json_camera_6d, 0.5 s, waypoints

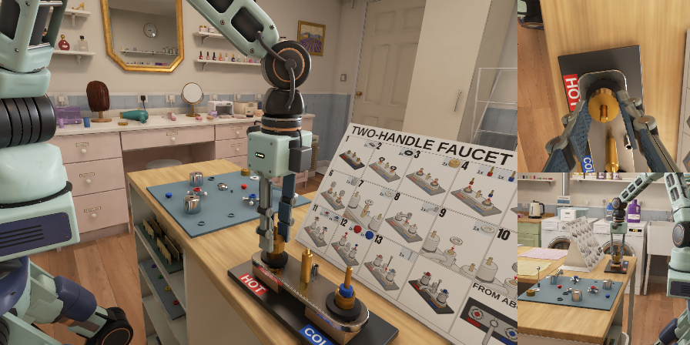R 30 109 522, -3 95 31, 68 -21 70, 35. Base. Camera 362, 3 -95 -31
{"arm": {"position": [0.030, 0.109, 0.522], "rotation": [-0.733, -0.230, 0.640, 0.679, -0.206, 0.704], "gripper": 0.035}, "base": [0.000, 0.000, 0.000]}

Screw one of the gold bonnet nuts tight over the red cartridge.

{"arm": {"position": [0.030, 0.109, 0.523], "rotation": [0.215, -0.298, 0.930, 0.976, 0.097, -0.195], "gripper": 0.025}, "base": [0.000, 0.000, 0.000]}
